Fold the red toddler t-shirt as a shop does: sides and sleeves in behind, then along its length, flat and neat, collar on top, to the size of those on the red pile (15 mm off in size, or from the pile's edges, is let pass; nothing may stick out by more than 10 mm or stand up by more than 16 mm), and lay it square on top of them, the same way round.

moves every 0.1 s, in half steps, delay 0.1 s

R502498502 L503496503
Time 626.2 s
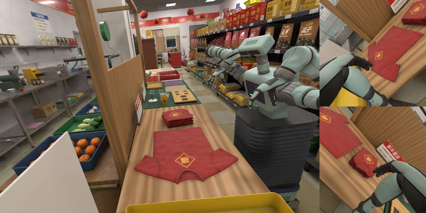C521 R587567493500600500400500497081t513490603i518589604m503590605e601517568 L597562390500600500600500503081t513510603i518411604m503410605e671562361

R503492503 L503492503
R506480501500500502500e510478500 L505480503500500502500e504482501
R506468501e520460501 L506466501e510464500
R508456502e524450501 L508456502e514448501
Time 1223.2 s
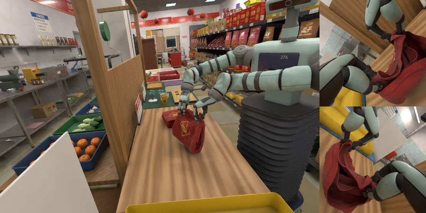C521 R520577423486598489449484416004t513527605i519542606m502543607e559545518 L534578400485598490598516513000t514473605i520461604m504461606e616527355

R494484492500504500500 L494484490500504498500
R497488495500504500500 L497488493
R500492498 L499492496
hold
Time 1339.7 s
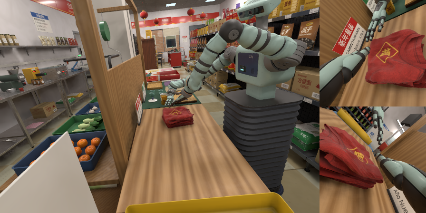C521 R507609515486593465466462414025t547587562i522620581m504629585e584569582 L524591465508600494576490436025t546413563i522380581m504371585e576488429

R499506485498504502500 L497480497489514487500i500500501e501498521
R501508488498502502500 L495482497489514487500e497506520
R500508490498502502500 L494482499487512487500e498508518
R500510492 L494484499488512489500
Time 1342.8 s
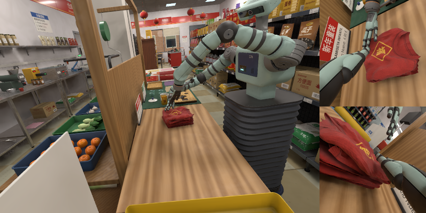C521 R507613511485592464463461415025t547587563i522620581m504629586e584570581 L521585465522594474560466427025t546413563i522380582m504371585e576489435

R506454501518498492500
R508458500523498491500
R511462498523498491500
R511462498523498491500
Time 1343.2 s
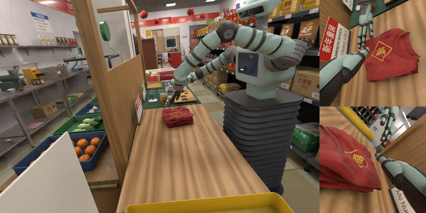C521 R509605512491597478463476411025t547587563i522620581m504629585e578559584 L521585465522594474560466427025t546413563i522380582m504371585e576489435

R509462496523498491500
R509464496523498491500
R510466494521500490500
R510468494521500490500
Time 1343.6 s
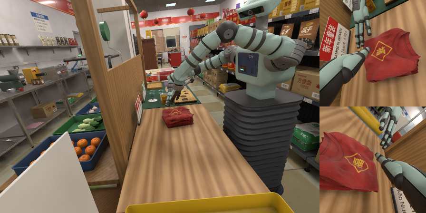C521 R510598512498600494463494407025t547587563i522620581m504629585e573550584 L521585465522594474560466427025t546413563i522380582m504371585e576489435

R510468494521498490500
R510468494520498492500
R508470492522498493500
R508472492523498491500
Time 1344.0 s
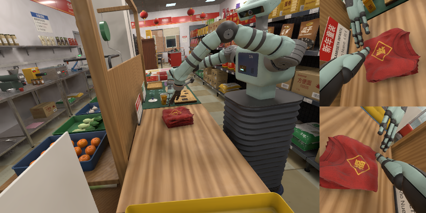C521 R512592512504599510463511408025t547587563i522620581m504629585e568542580 L521585465522594474560466427025t546413563i522380582m504371585e576489435

R506474491521498490500
R506476491520498492500
R506478491518498494500
R504482493513500495500
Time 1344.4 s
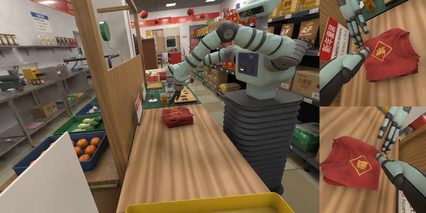C521 R513587510510596526466528410025t547587563i522620581m504629585e564536574 L521585465522594474560466427025t546413563i522380582m504371585e576489435

R503486495511500496500
R503490495
R505494497502500498500
hold
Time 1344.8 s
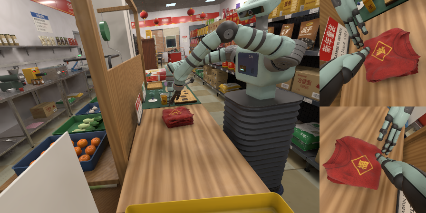C521 R514585510512594532467534412025t547587563i522620581m504629585e562533571 L521585465522594474560466427025t546413563i522380582m504371585e576489435

hold
hold
Le495510487
Le492516465
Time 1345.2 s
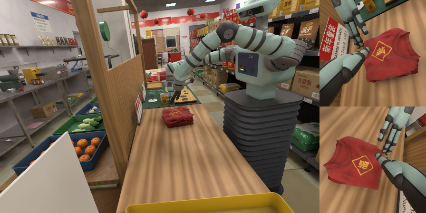C521 R514585510513594532467535412025t547587563i522620581m504629585e562533571 L521585465522594474560466427025t546413563i522380582m504371585e576490434

Le490520453
Le487530448
R502498498 Le490534446
Le491538449
